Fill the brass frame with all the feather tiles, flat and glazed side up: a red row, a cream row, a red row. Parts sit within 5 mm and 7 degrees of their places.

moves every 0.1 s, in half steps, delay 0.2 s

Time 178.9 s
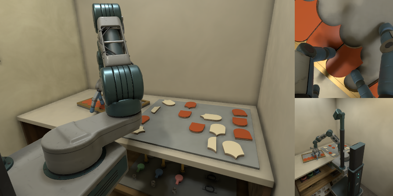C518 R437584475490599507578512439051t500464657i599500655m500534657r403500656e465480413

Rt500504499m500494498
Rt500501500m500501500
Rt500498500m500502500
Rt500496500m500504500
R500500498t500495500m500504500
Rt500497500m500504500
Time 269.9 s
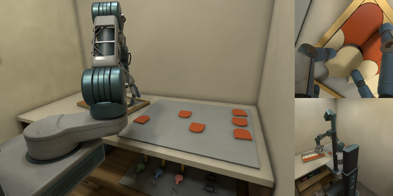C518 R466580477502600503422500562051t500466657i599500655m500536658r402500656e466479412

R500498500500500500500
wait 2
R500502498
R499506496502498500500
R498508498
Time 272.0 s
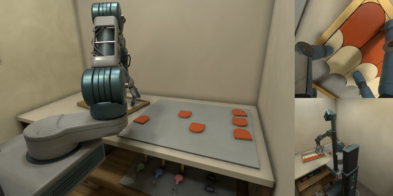C518 R465582476502600504421499561066t500457657i613500647m500542658r388500648e466479412

R500488500
R500476500t500501501
R500476500t500502500i501500499r498500498
Rr499500499
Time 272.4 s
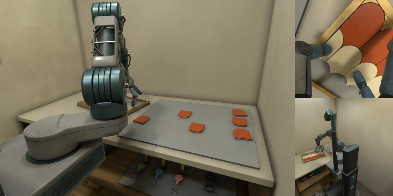C518 R465580476502600504421499561068t500455657i623500639m500543658r377500639e466478411

hold
Rt500501500
R500498500
R505496495t500501500m500497499
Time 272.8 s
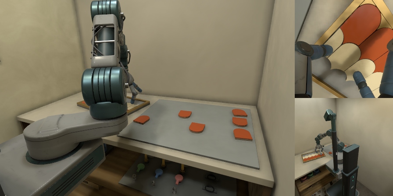C518 R465578476502600504421499561066t500457657i624500639m500543658r376500638e466478411

R514490489t500504499i499500501m500491498r503500502
R534488474498498500500t500501500i500500499m500497499r501500500
R554490455498496502500t500504499i499500501m500494498r502500502
R573496439500496502500t500500501i501500499m500500501r498500499
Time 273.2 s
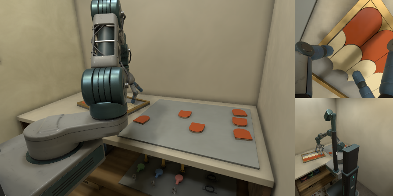C518 R469576473502600503421500561058t500460657i623500639m500537657r378500639e467477408

R586498427500494500500m500502501
R593498422498494500500t500500501e537494436
R593500420498494500500
R593500420498494502500
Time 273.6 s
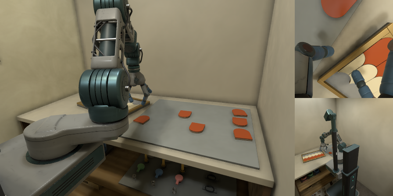C518 R486576459501600503418499558059t500460658i624500638m500538657r376500638e475474396

R593500422498494502500
R595500421498494500500
R595500421498494500500
R593500420498494500500
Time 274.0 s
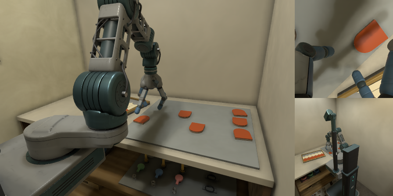C518 R506576442500600502415499553059t500461658i624500638m500539657r376500638e482473384

R593500420498494500500
R595500421498496500500
R595500421498496500500
R588502426498494500500
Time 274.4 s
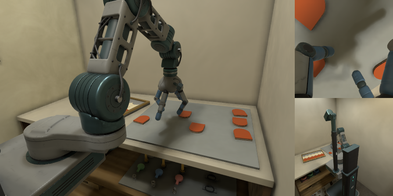C518 R526576424500600501413499549059t500461658i624500638m500539657r376500638e489473375

R578508434
R561514449498498498500e529520479
R541518467498498498500e523520488
R522516482e513510496
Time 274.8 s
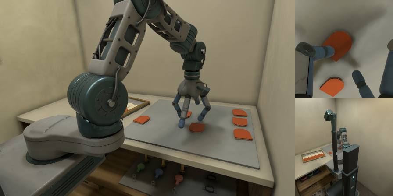C518 R543578410499600500411500547059t500461658i624500638m500539657r376500638e496476370

R509508494
R502502498500500500500
hold
hold
